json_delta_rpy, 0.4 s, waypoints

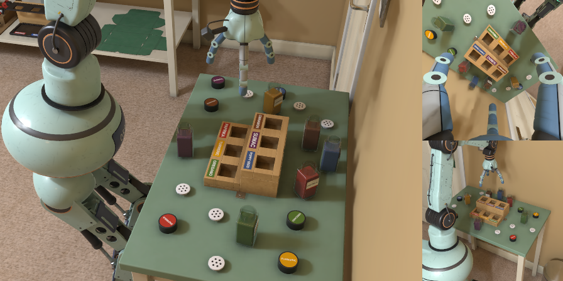R 396 -134 320, 0 0 -100, 0 100 0, 142, tips 0 -82 147, 71 41 147, -71 41 147. Base. Camera 328 -1082 954, 0 74 -67, 100 0 0

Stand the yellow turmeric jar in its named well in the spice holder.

{"arm": {"position": {"x": -1.2, "y": -1.5, "z": 0.3}, "rotation": {"roll": 0.1, "pitch": -0.1, "yaw": 0.0}}, "base": {"forward": 8.2, "left": 10.2, "turn_left": 0.1}}
